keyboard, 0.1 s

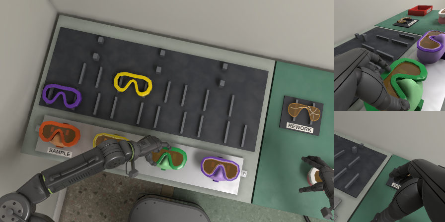R 430 955 -57, -45 89 8, 18 0 98, 81, tips 12 -9 104, 18 87 105, 3 88 106, -10 88 102, -23 85 88. L -4 1065 1, 42 83 -37, -70 4 -71, 40, tips 16 -3 105, 15 -75 105, 5 -37 62, -8 -34 55, -18 -33 50. Base. Camera 1146, 1 99 14, 100 -1 0

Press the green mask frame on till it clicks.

L> a1 f1 s1 x15 ring 0 0 -1
